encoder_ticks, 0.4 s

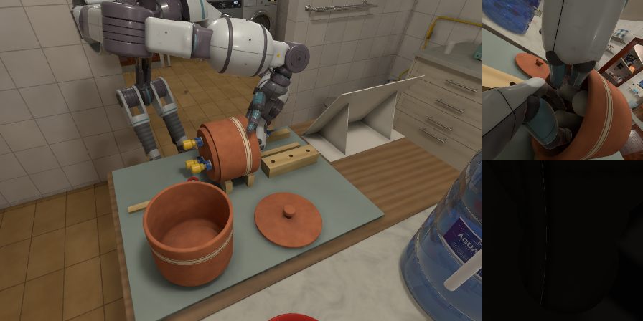R joints 125 11 -107 80 92 -107 -65, 747 -58 203, 35 -81 -47, -55 23 -81, 38, tips 22 29 153, 30 87 155, 6 87 155. L joints 67 40 -57 105 87 -34 50, 676 -66 86, -31 -87 -37, -95 28 14, 41, tips 20 -28 153, 30 -88 154, 5 -90 154. Torso joints 463. Base. Camera 1229 -544 656, -55 53 -64, 68 74 2
3471,2178,834,2954,3100,833,1310,38,22,29,153,30,87,155,6,87,155,2815,2507,1399,3240,3033,1667,2620,41,20,-28,153,30,-88,154,5,-90,154,463,0,0,2048

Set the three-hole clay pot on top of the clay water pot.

3471,2181,832,2960,3095,834,1314,38,22,29,153,30,87,155,6,87,155,2816,2506,1398,3241,3031,1668,2621,26,24,-56,146,30,-71,150,6,-80,151,463,0,0,2048
